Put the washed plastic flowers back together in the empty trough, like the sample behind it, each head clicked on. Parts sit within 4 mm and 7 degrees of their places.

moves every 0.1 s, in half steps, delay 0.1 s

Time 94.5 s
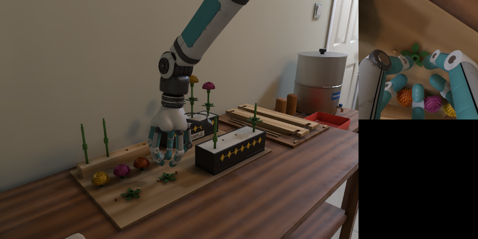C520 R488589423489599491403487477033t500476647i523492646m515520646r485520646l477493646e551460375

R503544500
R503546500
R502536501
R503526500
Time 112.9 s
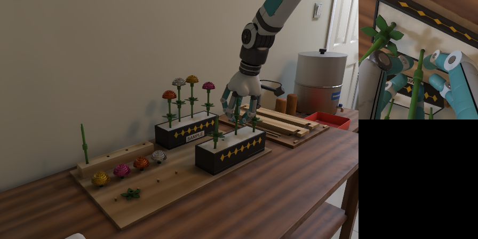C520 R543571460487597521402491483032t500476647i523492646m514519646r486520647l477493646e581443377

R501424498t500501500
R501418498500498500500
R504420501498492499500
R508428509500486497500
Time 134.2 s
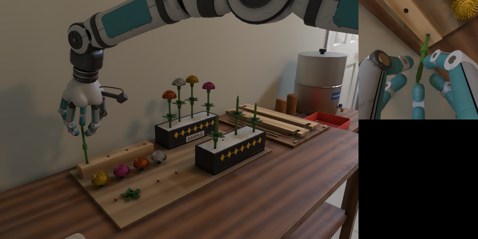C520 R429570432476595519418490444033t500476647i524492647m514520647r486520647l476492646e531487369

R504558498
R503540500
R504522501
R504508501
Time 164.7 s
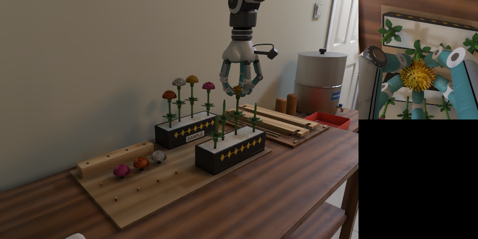C520 R542551460499600501401499510040t500471646i527491646m517523646r484522646l473491645e580443377

R503504497
R503498497
R503492497
R503488497
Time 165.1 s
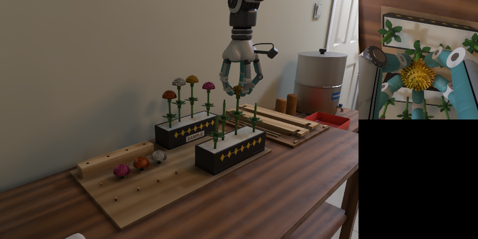C520 R542550460500600500401500510040t500471646i527491646m517523646r484522646l473491645e581442377

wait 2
R501498498
hold
Rt500519491i475509486m484478486r515479486l524508487
R501502498t500515494i480507490m487482490r512484490l519506491
R501504498t500512495i484506493m489486492r510487493l516505493
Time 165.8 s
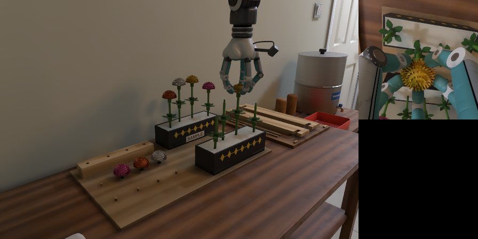C520 R543549460500600500401500510040t500471646i527491646m517523646r484522646l473491646e581442376

R501504498t500510496i487505494m491488494r508489494l513504495
R501502498t500509497i489504496m492490495r507491496l511503496
Rt500507497i490504496m493491496r506492496l510503496
Ri491503496m494492496r506493496l509503496
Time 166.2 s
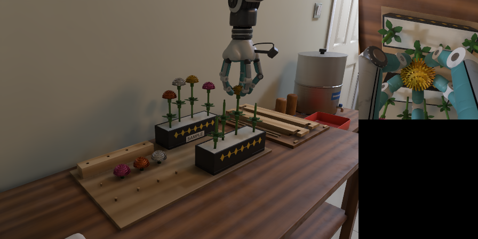C520 R543550460500600500401500510042t500471646i527490646m517523646r483522646l472491646e581442377

Rt500506498i492503497r505494497l508503497
Rm495493497
Rt500504499i495502498m496495498r504496498l506502498
R501500498t500502499i498501499m499498499r501498499l502501499
Rt500500499i500500499m500500499r499500500l500500499
Rt500499500i501500500m500501500l499500500
Rt500499500r500501500
Rt500499500i501500500m501501500r500501500l499500500
Rt500497500i503499500m502502500r498503500l497499500
Rt500496500i504498500m503503500r498503500l496498500
Rt500498500i503499500r498503500l497499500
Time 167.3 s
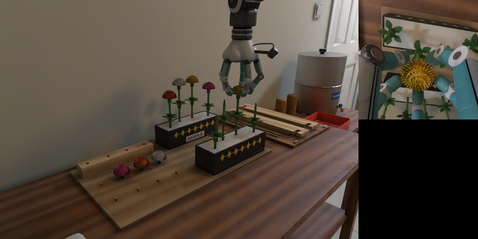C520 R543551460500600500401500510049t500467647i530490646m519526647r481526647l469490646e581442377

Rt500499500
hold
hold
hold
R501468498t500502499i499501499m498498499r502498499l502500499
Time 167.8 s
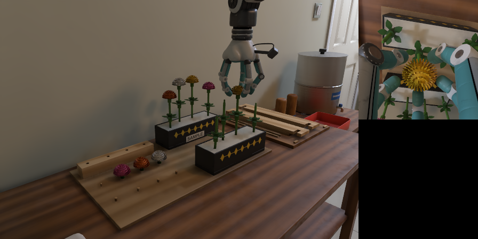C520 R543551460500600500401500510054t500465647i533489646m521528647r479528647l467489647e581442377

R498438496t500505499i494503498m495494498r504495498l506502498
R482436490t500501500i499501500m499499500r501499500l501500500
R459454484500498500500t500503499i496502499m497496499r503496499l504501499
R433486474498496499500t500498501i502499501m502502501r499502501l498499501
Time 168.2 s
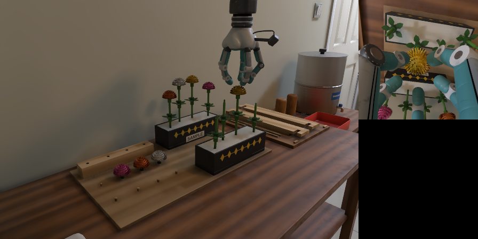C520 R541541459500600501401499510046t500468646i529490645m518525646r482525646l470490645e581440374

R415510467500496500500
R409528465500496500500r498503501
R410536463500496500500
R412544465500496500500
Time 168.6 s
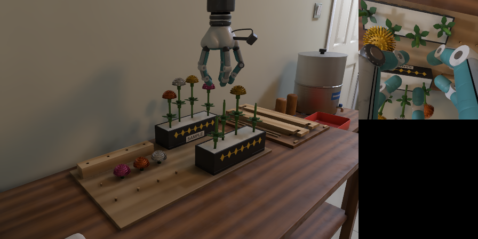C520 R523542453500600500400500507050t500467647i531490646m519526647r481526646l469490646e574442373

R413548466500494503500
R415550467500494503500
R416550466500496500500
R418552467500494500500
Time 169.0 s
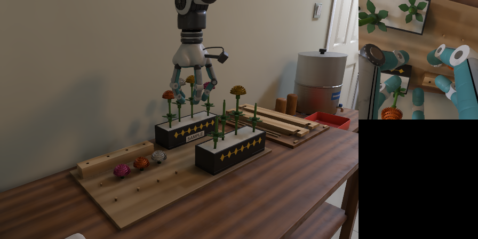C520 R504553445500600500400500504051t500467647i531490646m520527647r480527647l468490646e564448374

R418554467500494503500
R417554469500496503500
R418554470502496501500
R419554468500496500500
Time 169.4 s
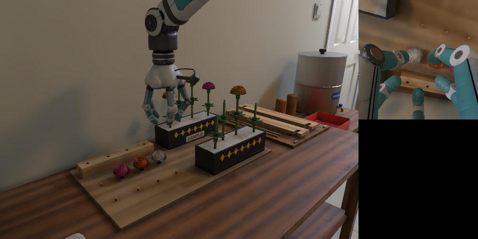C520 R485565437500600500400500500051t500467647i531490646m520527647r480527647l468490646e552458374

R419554468499496502500
R419556468500494503500
R424554469
R437544475502498501500
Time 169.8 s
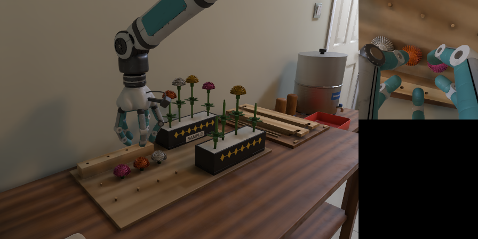C520 R466578430500600500400500496051t500467647i531490646m520527647r480527647l468490646e540473374

R455532482
R477516491
hold
hold
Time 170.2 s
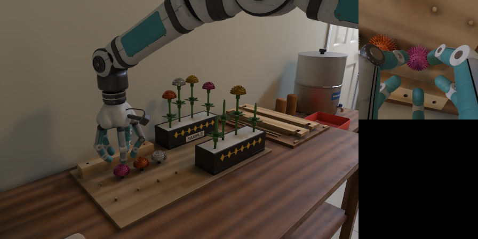C520 R455586426500600500400500495051t500467647i531490646m520527647r480527647l468490646e534485372

hold
hold
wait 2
R504498501
hold
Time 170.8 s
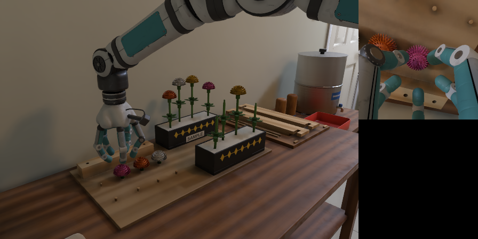C520 R455585426500600501400500495051t500467647i531490646m520527647r480527647l468490646e534485372

hold
hold
R502520501500498500500
R502542501
R502548501
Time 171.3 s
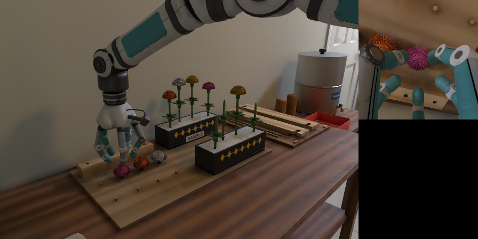C520 R455587426500600501400500495051t500467647i531490646m520527647r480527647l468490646e534486373

R503540500499500502500
R503528500
R503516500
R503506500
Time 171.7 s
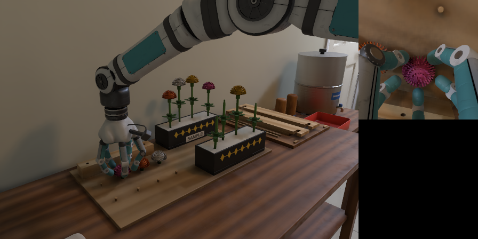C520 R455597426500600500400500494051t500467647i531490646m520527647r480527647l468490646e533492374

hold
hold
hold
Rt500504500i498501500m498497500r502497500l503501500
Rt500506500i496501500m497496500r503496500l504501500
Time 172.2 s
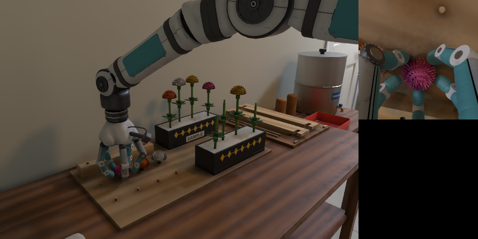C520 R455598426500600500400500494050t500467647i531490646m520527647r480527647l468490646e533493374

Rt500506500m497496500r503496500
Rt500501499i496501500m499500499r503496500l504502500
Rt500503499i499500500m498498499r501499499l501500500
Rt500506497i495502498m495494497r504495497l505502498
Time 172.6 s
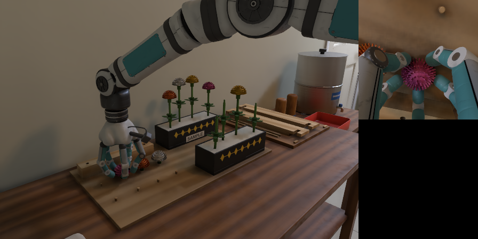C520 R455598426500600500400500494045t500470647i528490647m518525647r483524647l471491647e533493374

Rt500510497i491503496m493490496r506491496l509503496
Rt500511496i488504495m491488495r508489495l512504495
R503484500t500510496i489504495m492488494
R506462500
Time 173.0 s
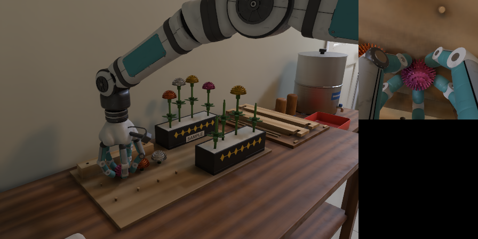C520 R455598426500600500400500494040t500472647i527491646m517524647r484522646l473491646e533493374

R523442498500498500500r506491495
R551432496l511503495
R572430496500496500500
R585434496500494500500
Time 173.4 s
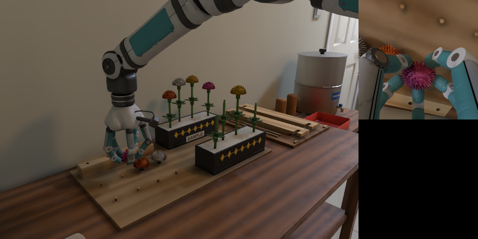C520 R463585426500600500400500493038t500473646i526491645m517523646r485521645l473491646e536480373

R589440500498494499500m493489495r504494497
R592442502498494499500
R594444506498494499500
R594444509500494497500
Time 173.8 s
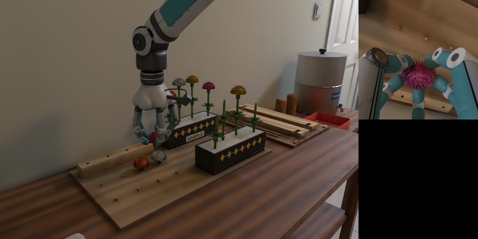C520 R482572426499600500401499488037t500474646i526491645m517523646r485520645l473491646e548459371

R593446514501494498500
R592446518500494500500
R593446521498494499500
R593448524498492499500
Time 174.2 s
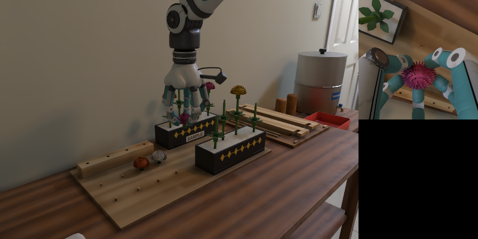C520 R503560430499600500401499484037t500474646i526491645m517523646r485520645l473491646e562445368

R590450527498492499500
R589450531500494497500
R590450537501494498500
R589452541500494500500
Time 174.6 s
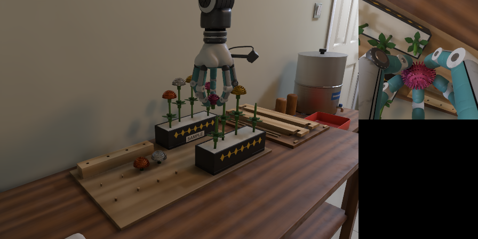C520 R523549437500600500402500478037t500474646i526491645m517523646r485520645l473491646e574437365

R589456544500494500500t500507497m494489495l512502495
R586458550501494498500
R584462556500494497500
R580470563498494499500
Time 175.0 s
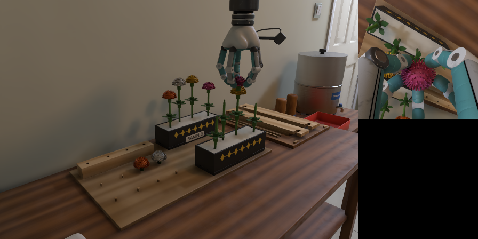C520 R542539448500600500404500473040t500473646i527491646m517524646r484521646l473491646e583434365

R573486565500494500500
R563506564
R547526550501496498500
R525540529
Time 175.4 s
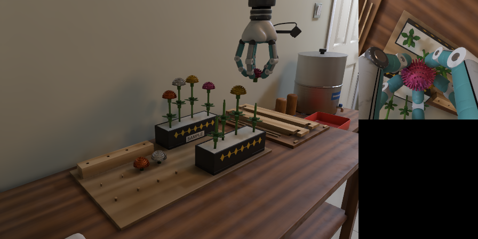C520 R556539463500600499405499470041t500472647i527491646m517524646r483522646l473491646e587437372

R509534511
R503516503
Rm494488495r507491496l512503495
hold
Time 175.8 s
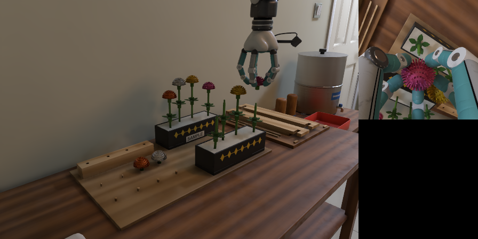C520 R559545466500600500405500469042t500471647i527491646m518524647r483523646l473491646e587441377

hold
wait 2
R498496496
hold
hold
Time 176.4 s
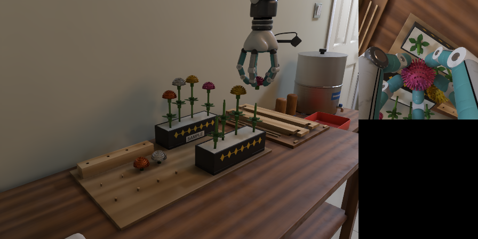C520 R558544465500600500405500469042t500472647i527491646m518524647r483523646l473491646e587440377

hold
R503520497
R503540497
R501542498
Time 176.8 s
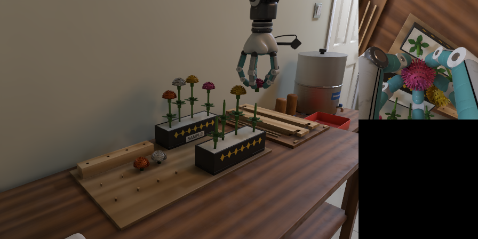C520 R558548465500600500405500469042t500472647i527491646m518524647r483523646l473491646e587441378

R501532496
R501522496m492488494l512501495
R501516498
R501514498
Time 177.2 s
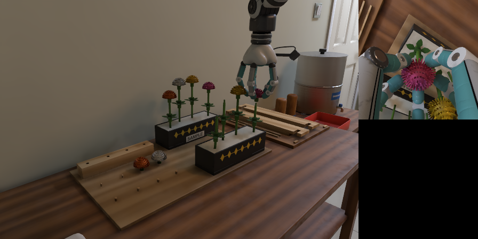C520 R558555465500600500405500469042t500471647i527491646m518524647r483523646l473491646e586443380

R501510498
R501504498
hold
hold
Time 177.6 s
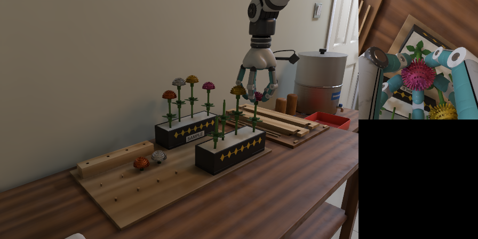C520 R558557465500600500405500469042t500471647i527491646m518524647r483523646l473491646e586444381

R501502498t500512495i487505494m491486493r510488493l515503493
R501508498t500519492i478507489m485478487r515481488l523506488
R501510498t500522489i473509485m482475483r518477484l528507484
R500510497m482475483
R500514497
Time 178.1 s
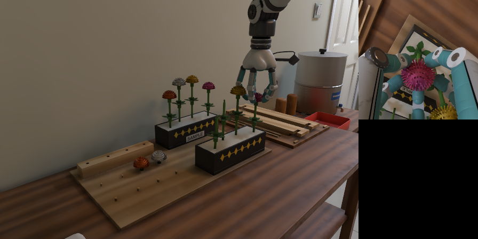C520 R558558465500600500405500469041t500472647i527491646m518523646r484523646l473491646e586444381

R503518497i474509485
R503522497
R503526497r517476484l527509485
R501526496
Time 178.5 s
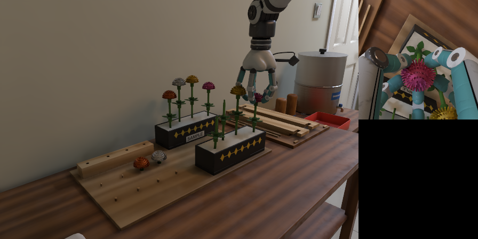C520 R558558466500600501405500469041t500472647i526491645m517523646r483523646l473491646e586445382

R501524496
R501518496
R501510496
R501504496
R503500497
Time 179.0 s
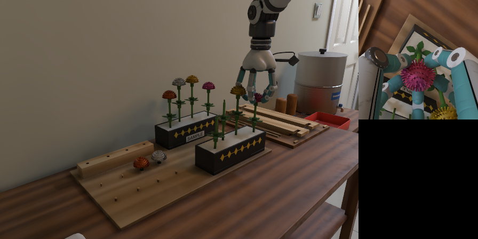C520 R558558465500600500405500469041t500472646i526491645m517523646r483523646l473492646e586445382

R503494497
R503490497
R501490498
hold
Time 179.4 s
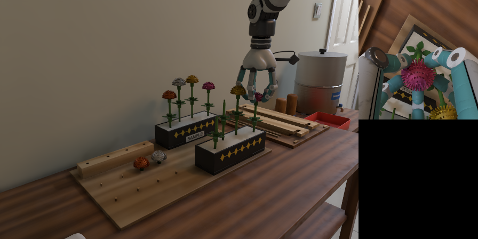C520 R558557465500600500405500469041t500472647i526491645m517523646r483523646l473492646e586444381

hold
hold
R500500497t500518491i480507489m485481488r514481488l521507489
R500504497t500514494i484506492m488484491r511485492l517505492
R501504498t500512495i487505494m490487493r509488494l513504494
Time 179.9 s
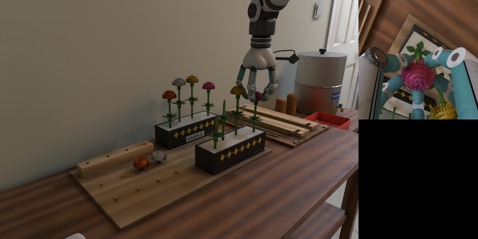C520 R558557465500600500405500469041t500472647i526491645m517523646r483523646l473492646e586444381

R501502498t500510496i490504496m492489495r508490495l511503496
Rt500509496i491503496m493490495r507491495l509503496
Rt500508497i492503497m494491496r506492496l508502497
Rt500507497i493502497m494492496r506493497
Ri494502497m495492496r505493497l507502497
Rt500505498i495502498m496494498r504495498l505502498
Rt500502499i498501499m498498499r501498499l502501499
Rt500499500i500500501m500501500r499500500l499500500
Ri501500500
Rr500501500
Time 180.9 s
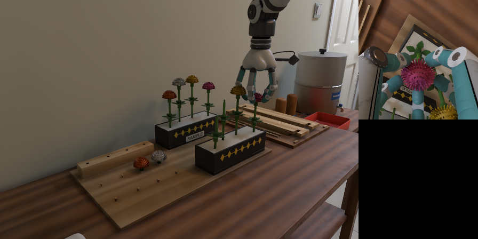C520 R558558465500600500405500469045t500470647i528490646m518525647r482524647l471491646e586444381

Rt500499500i501500500m501501500r500501500l499500500
Rt500497500i503499500m502502500r498503500l497499500
Rt500494500i505499500m503504500r497504500l495498500
Rt500496500i504499500m502503500r498503500l496498500
Rm501501500l499499500
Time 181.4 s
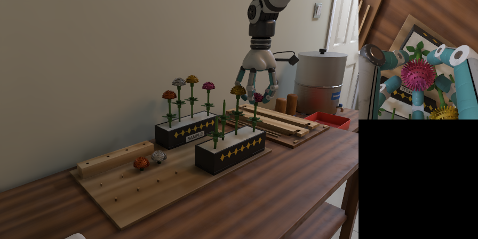C520 R558558465500600500405500469053t500465647i532490646m520528647r480528647l467490646e586444381

hold
hold
R503470497t500502499m499499499r501499499
R500438497t500505498i495502499m496495498r504495498l505502499
R491420489500502500500t500502500i499500500m499499500r501499500l501500500
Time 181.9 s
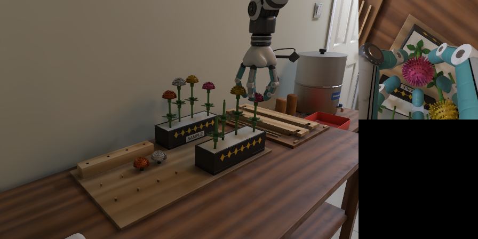C520 R558553465500600500405500469053t500466647i533489646m520528646r480528646l467489646e586443380

R476418479500504500500t500501500i498501500m499498500r501499500l502501500
R452438467500504500500t500499501i501500501m501501501r499501501l499500501
R430464459500504500500
R417492456499506502500
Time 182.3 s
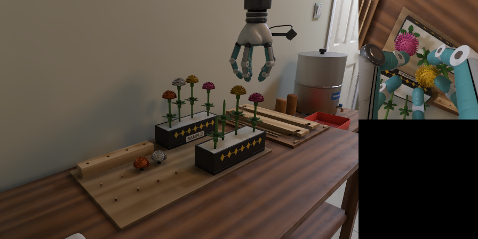C520 R550539460500600500404500471049t500467647i532490647m519526646r481526646l469490647e586438373

R413512455499506502500
R411526459500506500500
R410530463500508500500
R412536467499508502500
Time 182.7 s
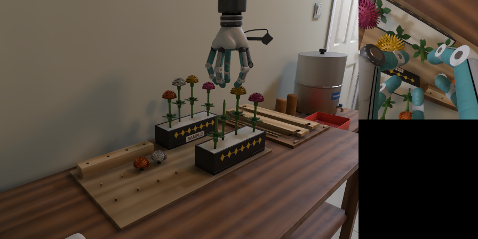C520 R531542451500600500403500476050t500467647i532490647m520527647r480527646l468490647e579438370

R414540469499508502500
R414544472502508501500
R414544474502508501500
R414546477499506502500
